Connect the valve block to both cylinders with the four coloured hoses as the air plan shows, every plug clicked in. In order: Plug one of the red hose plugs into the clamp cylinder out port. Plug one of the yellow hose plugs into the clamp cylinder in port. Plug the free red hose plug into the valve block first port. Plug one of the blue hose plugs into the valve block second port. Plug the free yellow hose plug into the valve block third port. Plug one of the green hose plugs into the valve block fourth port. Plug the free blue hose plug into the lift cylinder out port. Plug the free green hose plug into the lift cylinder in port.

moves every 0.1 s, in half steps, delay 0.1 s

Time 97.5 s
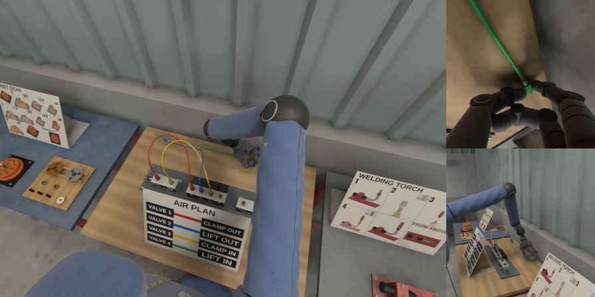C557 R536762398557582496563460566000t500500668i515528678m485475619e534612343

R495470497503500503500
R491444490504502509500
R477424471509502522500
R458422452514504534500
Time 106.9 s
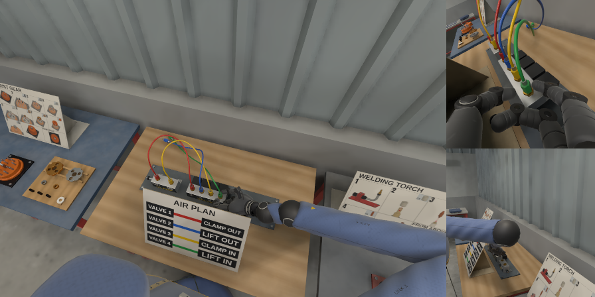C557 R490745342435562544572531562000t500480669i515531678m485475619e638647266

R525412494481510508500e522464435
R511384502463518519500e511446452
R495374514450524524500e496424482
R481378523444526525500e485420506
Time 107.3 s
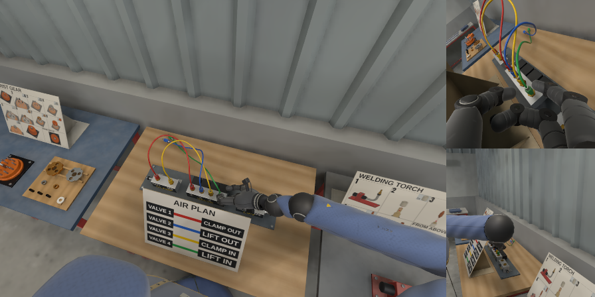C557 R495726341433563539573548549000t500480669i515531678m485475619e642639255

R470388532442528524500e480430521
R465398537442528524500e475440533
R459410544441530522500e472450546
R453424552441530520500e467460559
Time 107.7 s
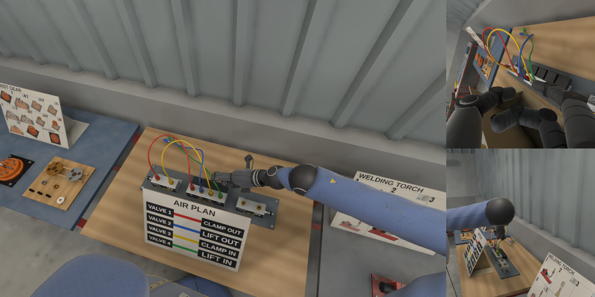C557 R489703348429565527568573507000t500480669i515531678m485475619e637623260

R445440562441530520500e460476573
R440454569442532518500e457488580
R438470570442532516500e456500582
R437478572444534513500
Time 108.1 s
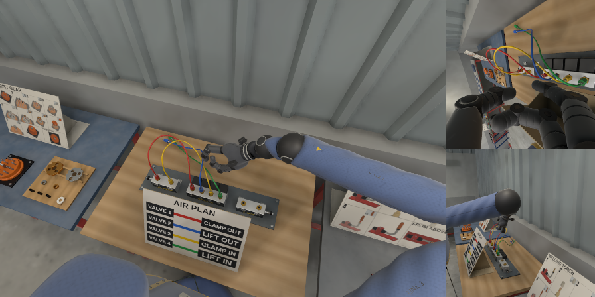C557 R478692361425564515555573460000t500480669i515531678m485475619e628616276

R435486573443534511500
R435490575443536509500
R434494577444536507500e439520584
R432496579444538505500
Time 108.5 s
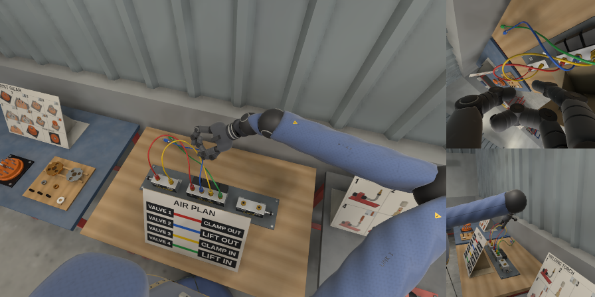C557 R465690376423563506535550421000t500480669i515531678m485475619e616618295

R430498580445540503500
R429498582445540501500
R427496585446542498500
R424498588448544496500e411512576
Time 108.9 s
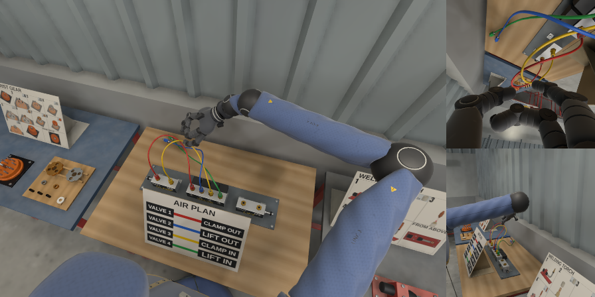C557 R450689394423564501509512401000t500480669i515531678m485475619e600623313

R422502588451546493500
R418506591453548491500
R419520593458550487500
R418540591462552486500
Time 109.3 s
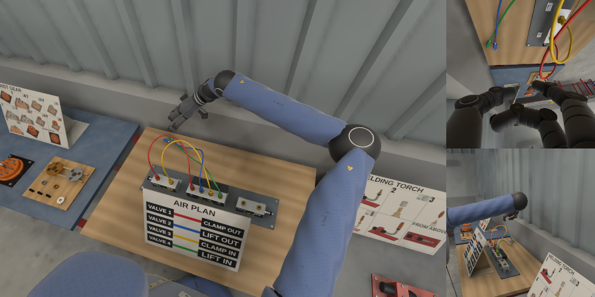C557 R434691414427568501476476406000t500480669i515531678m485475619e579625329

R428564580468552487500
R440588567473552488500
R454606550481550488500e428556535
R467618534485548489500e445562527
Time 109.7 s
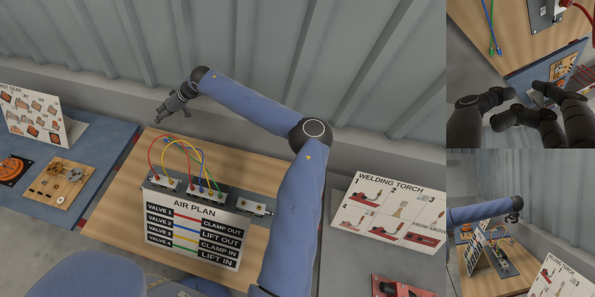C557 R420706430435576508442458430000t500480669i515531678m485475619e556632342

R475626524491544490500e457568520
R480628519494538491500e465572516
R485620514498528492500e464562513
R488602511501518496500e474550510
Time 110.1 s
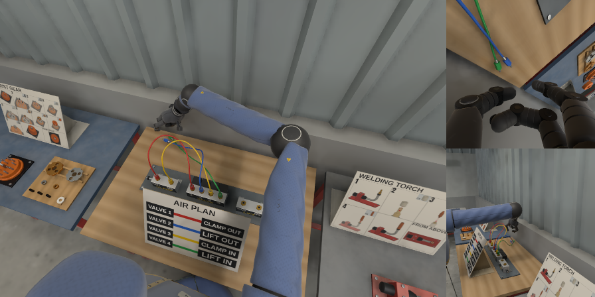C557 R415733436444581519423457453000t500480669i515531678m485475619e545646346

R495582505
R499552502
R500532498
R500512498
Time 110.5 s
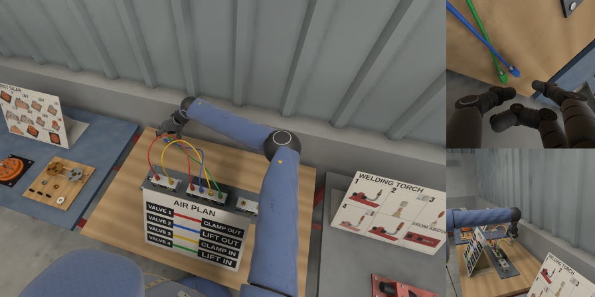C557 R413749438446581522420458457000t500480669i515531678m485475619e541654348

hold
R500500498
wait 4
R500498498
hold
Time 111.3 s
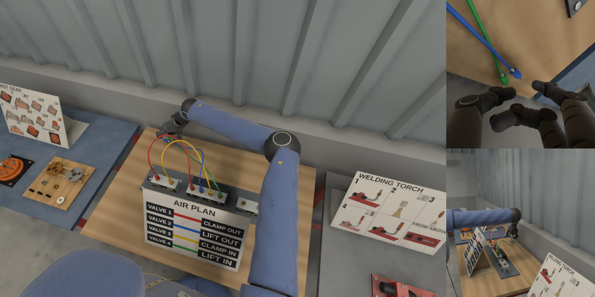C557 R414750438446581523420459457000t500480669i515531678m485475619e542656348

hold
hold
R474512504
R455528508
R462536503
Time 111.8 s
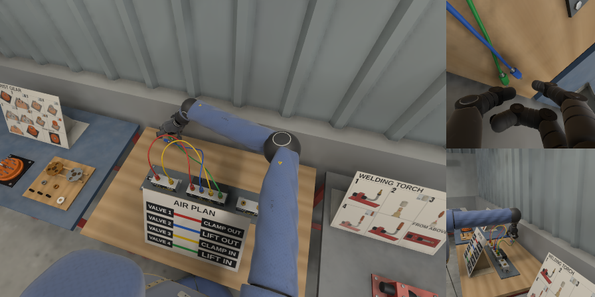C557 R412750438446581523420459457000t500480669i515531678m485475619e540656348

R483534496
R499526494
R498518492
R495516489t500499498
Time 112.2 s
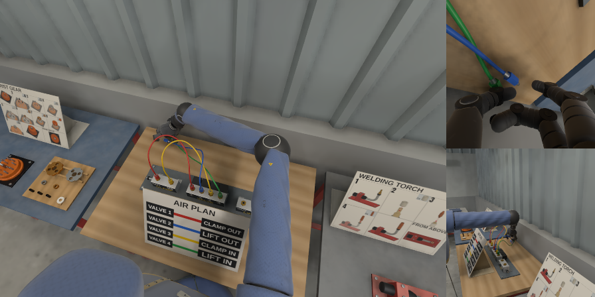C557 R408757439446581523420459457000t500481668i515531678m485475619e535661349

R494518481t500497497
R491520478t500494498
R490520474t500494498
R489520470t500493500
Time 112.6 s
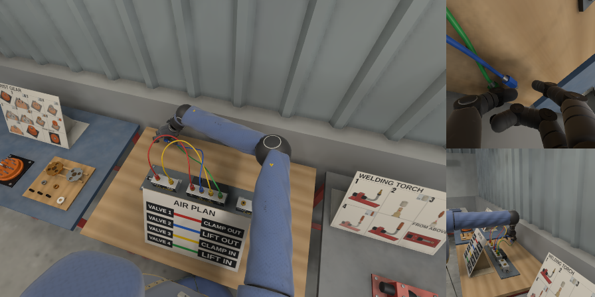C557 R407758436447582524419460456000t500483663i515531678m485475619e535661349

R489518472t500493502e506514499
R496512482497502503500t500491506e509510496
R498508484t500493508
R507500486t500496509
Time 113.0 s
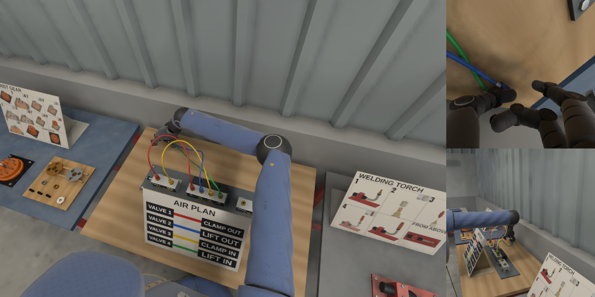C557 R405759432448582524419461457000t500481661i515531678m485475619e536661349

R515492492t500499509
R519486495t500499508
R516482496t500499504
R510486498t500500499
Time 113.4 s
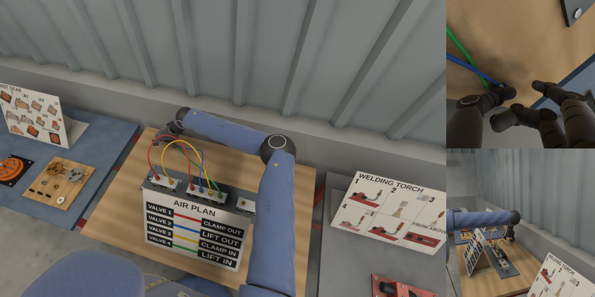C557 R408757431447582523419460457000t500480671i515531678m485475619e540660348

R504490499t500499497
hold
Rt500500498
hold
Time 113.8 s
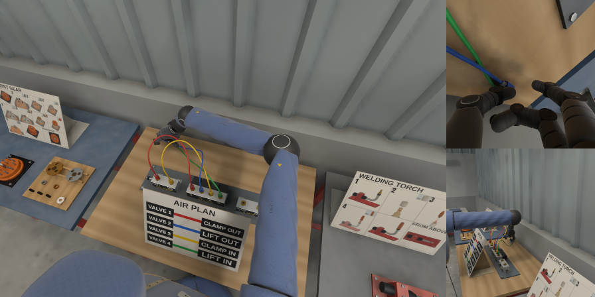C557 R410755431447581523419459458001t500479670i515531678m485475619e542659348

hold
R500498510500488500500
R501498522500476500500
R502504526500470500500
R503510520500472498500
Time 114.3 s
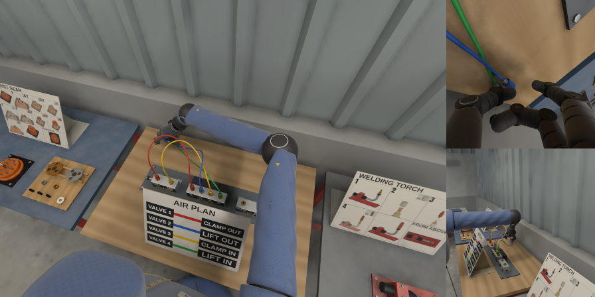C557 R410755433445581518423459451000t500480668i515531678m485475619e539659348

R500514510500482498500
R500514502
R500512498t500499499
R499508496t500498498
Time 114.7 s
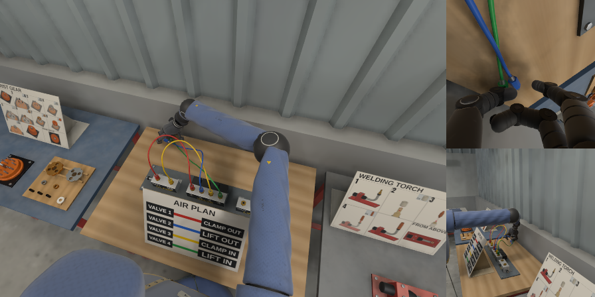C557 R410758436443582510430459441000t500483667i515531678m485475619e534658349

R496508493t500495498
R495510489t500494498
R492512485t500494499
R490514482
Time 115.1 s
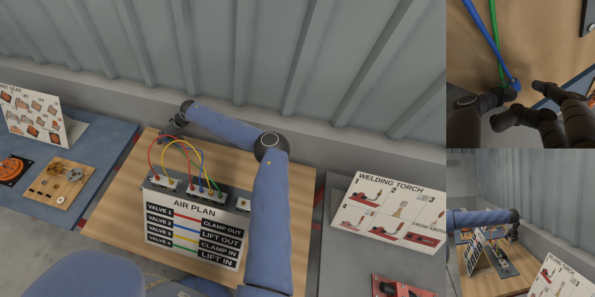C557 R410758435444582511430460441000t500482663i515531678m485475619e534659349

R489516478t500496503
R486520476t500499505e500516498
R486520476t500501508e500516498
R485520481t500503508
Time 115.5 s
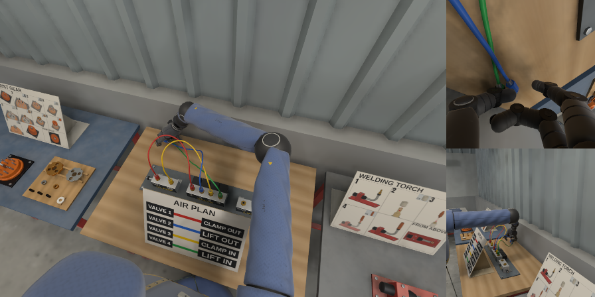C557 R409759433445582512430461440000t500481661i515531678m485475619e534658349

R489520486t500502508
Rt500494509
Rt500485509
Rt500479508
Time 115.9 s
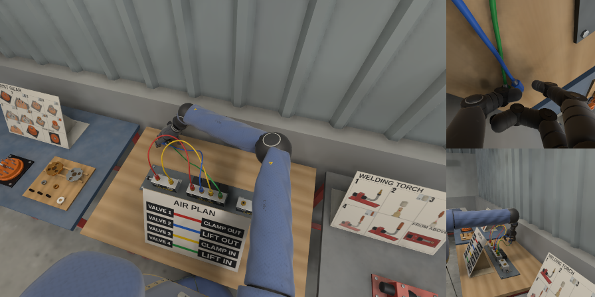C557 R409759431445582512430461440000t500492665i515531678m485475619e535658349

Rt500483505
Rt500487502
Rt500490499
Rt500490499
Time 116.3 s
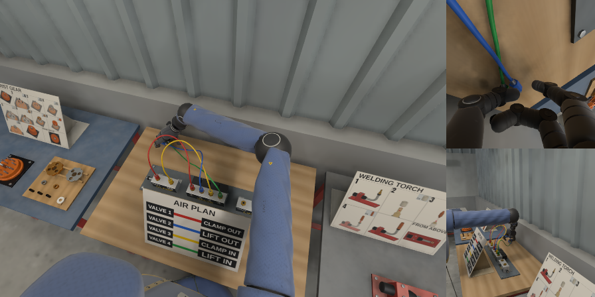C557 R408759431444582511430461440000t500487664i515531678m485475619e534658349

Rt500488500
R495516495t500484505
Rt500481509
Rt500483511
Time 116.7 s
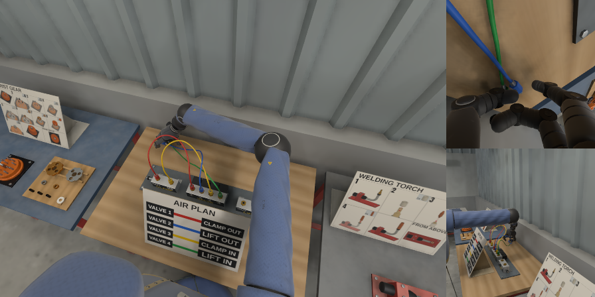C557 R408759431445582511430461440000t500485658i515531678m485475619e534658349

Rt500488511
Rt500493510
Rt500495509
Rt500494509
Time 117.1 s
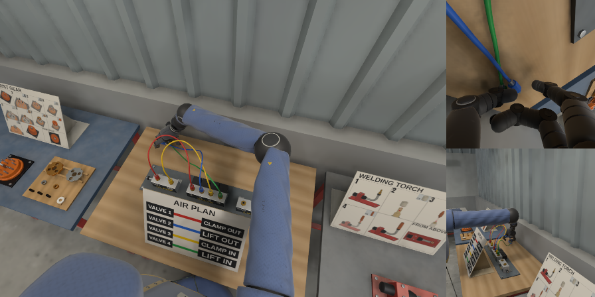C557 R408759430445583512430461440000t500484662i515531678m485475619e534658349

Rt500490510
Rt500483510
Rt500477509
Rt500478507
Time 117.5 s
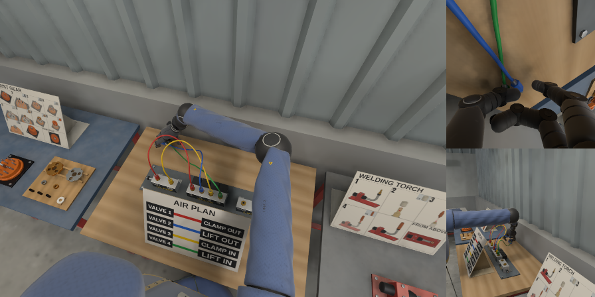C557 R409759431445582512430461440000t500488665i515531678m485475619e535658349

Rt500482505
Rt500484503
R498516499t500486502
R500506498t500486502
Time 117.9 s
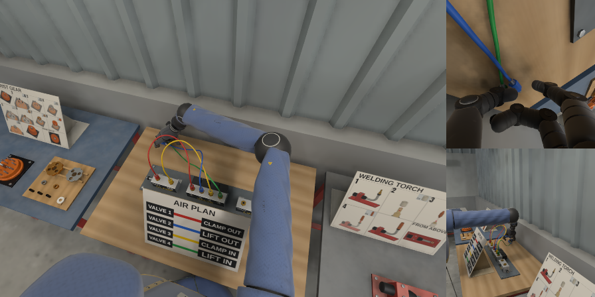C557 R408759430445582512430461440000t500483664i515531678m485475619e534658349

R503502503
R507502511t500490504
R508504519t500496505
R511504522t500502506
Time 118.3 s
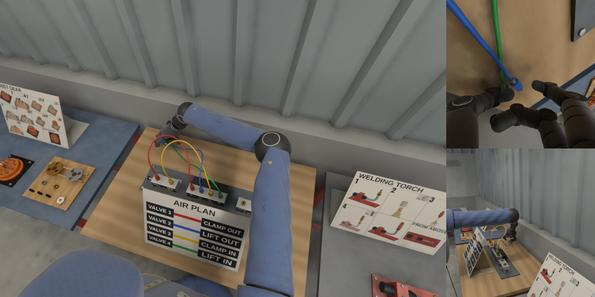C557 R408758432444582511430460441003t500477663i515531678m485475619e534658349

R511506522t500506506
R509506521t500507506
R506504515
R502500508t500496504
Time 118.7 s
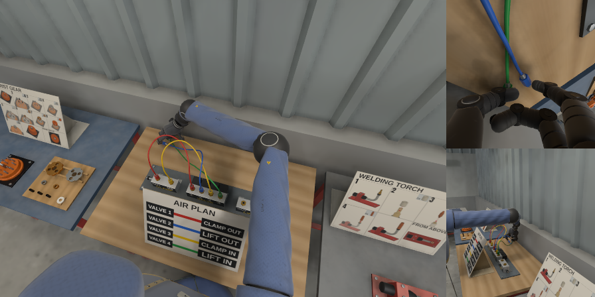C557 R411758436444582510430460441000t500487666i515531678m485475619e533658349

R500490502t500487502
R498478500t500489499
R494468493t500489499
R490464484t500495498
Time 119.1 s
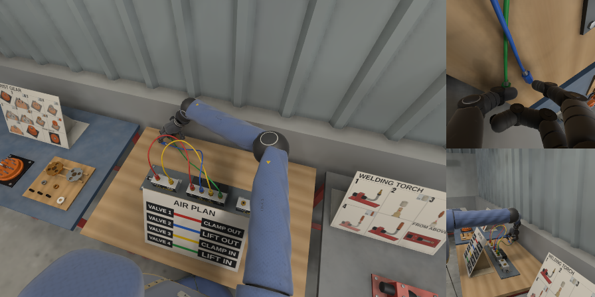C557 R412757438444582510430459441000t500481669i515531678m485475619e533657349

R489470478t500500499
R488478476t500503500e504488501
R490486482t500504501
R494494491
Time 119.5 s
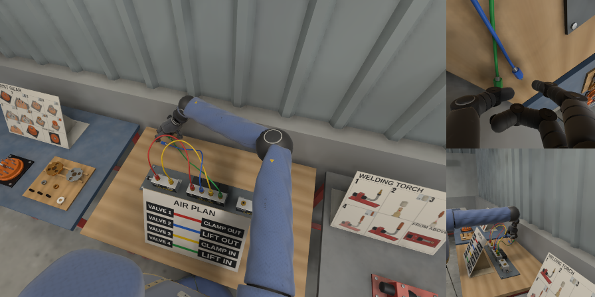C557 R410751434444582511430460441002t500478667i515531678m485475619e535654349

R497496497t500501501
Rt500500501
hold
hold
R497510497500508500500
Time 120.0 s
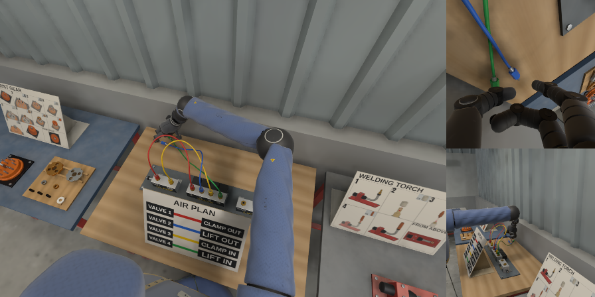C557 R409750433444582510430459441000t500480668i515531678m485475619e536653349

R497522495500516500500
R498530492500522502500
R499530494502524501500
R499534494502516500500
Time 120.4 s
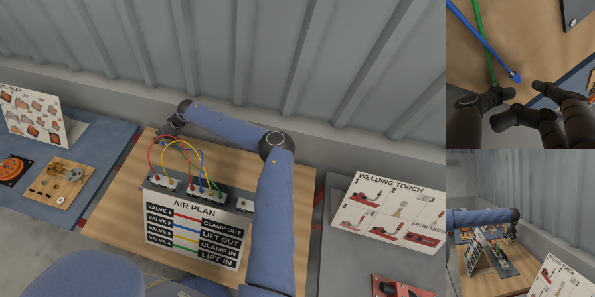C557 R409754433444582516425459448001t500480669i515531678m485475619e538657348

R497534495500508500500
R497524497
R500514498t500500499
R498510499t500500497
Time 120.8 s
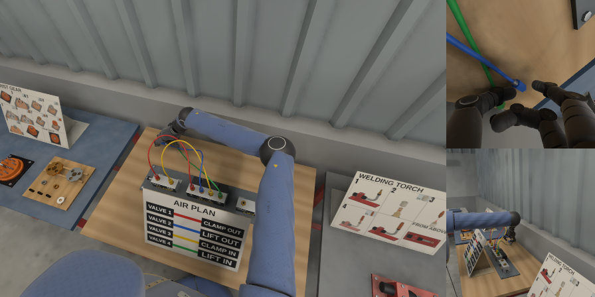C557 R409760432446581521421459454000t500481668i515531678m485475619e539663348

Rt500498497
Rt500496498
R497506497t500496498
hold
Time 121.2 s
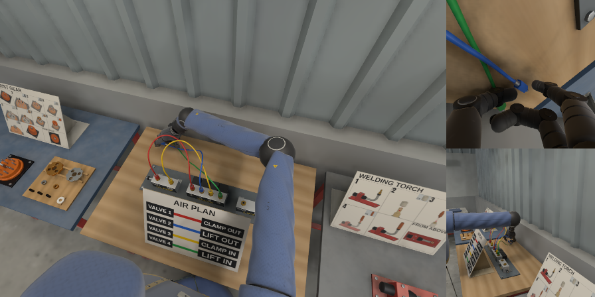C557 R409761432446582521421459454000t500482664i515531678m485475619e539663348

Rt500496501
Rt500497503
Rt500494505i500490500
Rt500497505i500483495
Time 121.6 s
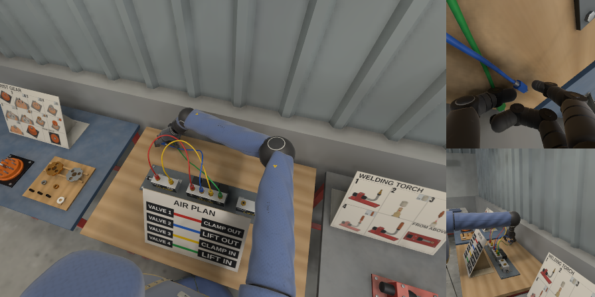C557 R409761432446582521421459454000t500481663i515531678m485475619e539663348

Rt500510504i500483495
Rt500512502i500483495
Rt500513500i500487496
Rt500517496i500486496
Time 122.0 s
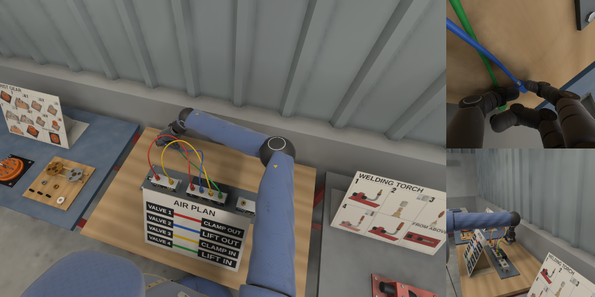C557 R409761432446582521421460454000t500487668i515516675m485475619e539663348

Rt500521490
hold
Rt500517489i500482493
Ri500480492
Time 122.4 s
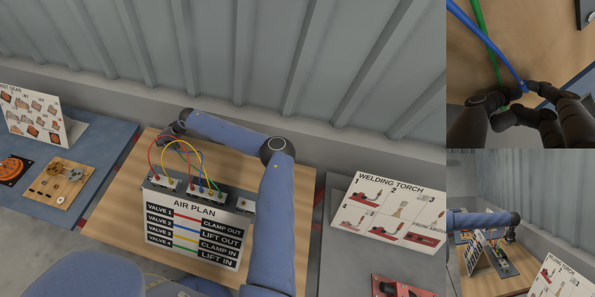C557 R409761432446581521421459454000t500492669i515520677m485475619e539663348

Rt500515490
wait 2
R497476497e499486502
R505446495498500500500e507464503
R529412491490506500500
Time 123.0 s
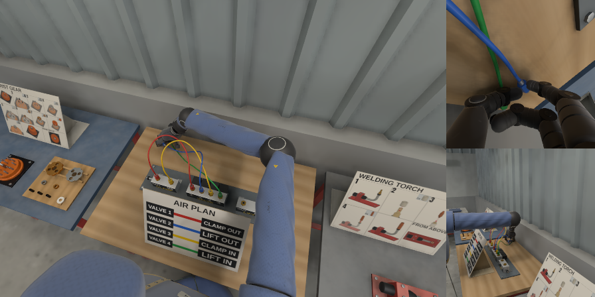C557 R409760432446581521421459454000t500492669i515519676m485475619e539662348

R558394486482514502500
R579396479474520504500
R593404476468522503500
R600416471462526505500e566460476
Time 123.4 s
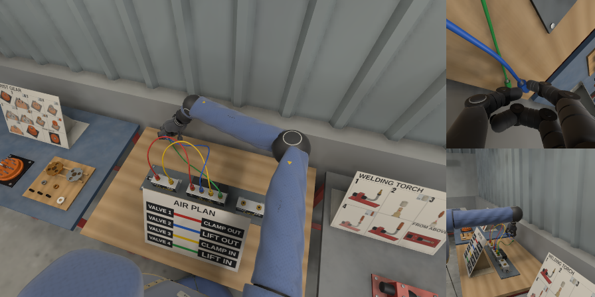C557 R420740429446583517418453467000t500492669i515519676m485475619e550651345

R602422464458530504500
R604436453455532502500
R604450443453532501500
R605460432451534501500
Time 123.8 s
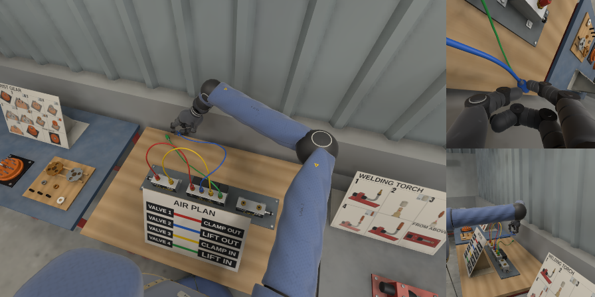C557 R442724422446584505416446499000t500492669i515519676m485475619e566644339

R606470424447538500500e573504460
R602482417444540499500e572512458
R597488414444540497500e572502457
R597490414442540497500e573488452
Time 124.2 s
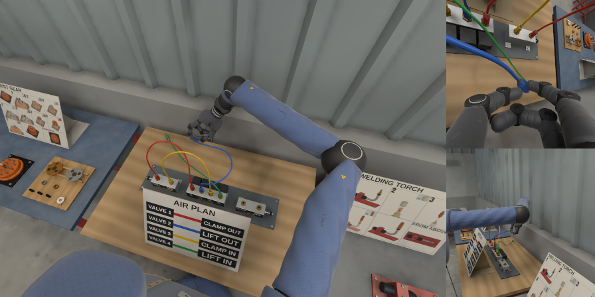C557 R464718406445583490422453541000t500492669i515519676m485475619e584646330

R599492413442540497500e569474445
R599494413441538495500e569478445
R600494411441538495500e568480439
R598498407443538495500e567478433
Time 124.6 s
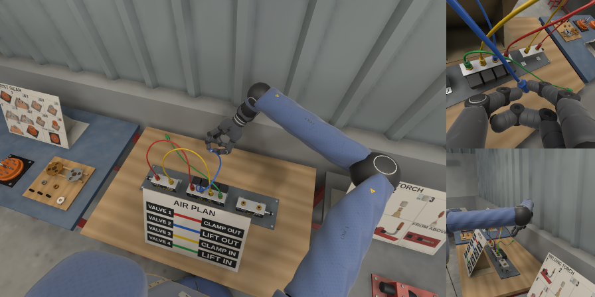C557 R486717388441577475439478576000t500492669i515519676m485475619e600643318

R592506403445534494500e564494432
R583510397447530494500e566516431
R574520393452528495500e562510424
R562528387456524496500e560512420
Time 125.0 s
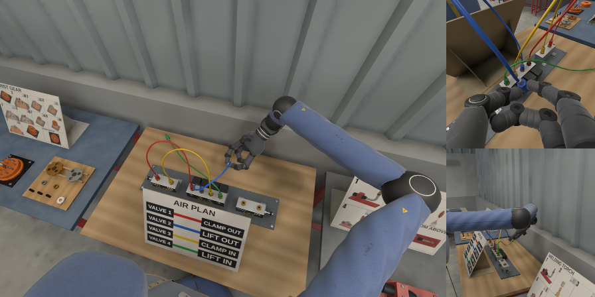C557 R505718368436568464462513591000t500492669i515519676m485475619e616642301

R553536385460520495500e556530423
R540552398470514497500e546544434
R529560421481508498500
R515558451
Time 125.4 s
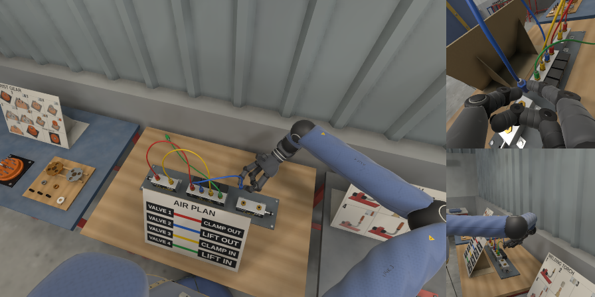C557 R518725345432559457477538590000t500492669i515519676m485475619e629648284

R506544480
R499528494
R497514497
hold
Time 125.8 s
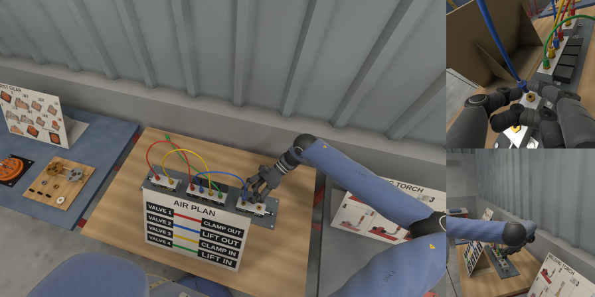C557 R520735339431557456478542588000t500492669i515519676m485475619e631654281

hold
hold
hold
hold
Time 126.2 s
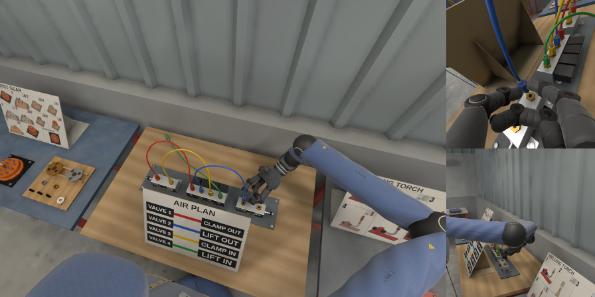C557 R520736338431558456478542588000t500492669i515519676m485475619e631654281

hold
R496498499
hold
hold
